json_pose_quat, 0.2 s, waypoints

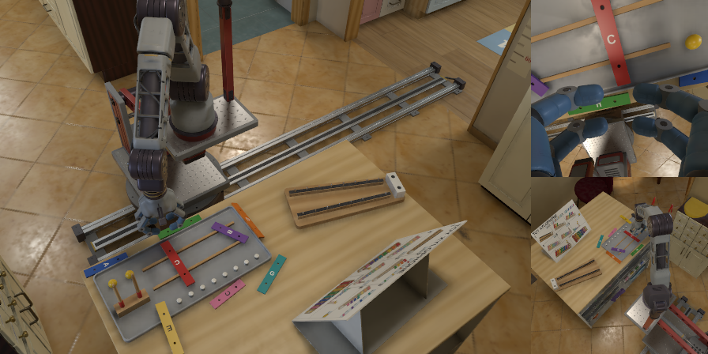R 728 -316 124, 0 0 -100, -24 -97 0, 25, tips 18 -21 130, 18 20 130, -18 20 130, -18 -20 130. Base. Camera 1509 -539 1204, -54 39 -75, 56 83 2
{"arm": {"position": [0.728, -0.316, 0.124], "rotation": [0.001, -0.993, 0.122, 0.000], "gripper": 0.025, "thumb": [0.018, -0.021, 0.130], "index": [0.018, 0.020, 0.130], "middle": [-0.018, 0.020, 0.130], "ring": [-0.018, -0.020, 0.130]}, "base": [0.000, 0.000, 0.000]}

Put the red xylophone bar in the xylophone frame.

{"arm": {"position": [0.770, -0.315, 0.095], "rotation": [-0.001, -0.999, 0.032, -0.004], "gripper": 0.026, "thumb": [0.018, -0.021, 0.131], "index": [0.018, 0.021, 0.131], "middle": [-0.018, 0.021, 0.131], "ring": [-0.018, -0.021, 0.131]}}
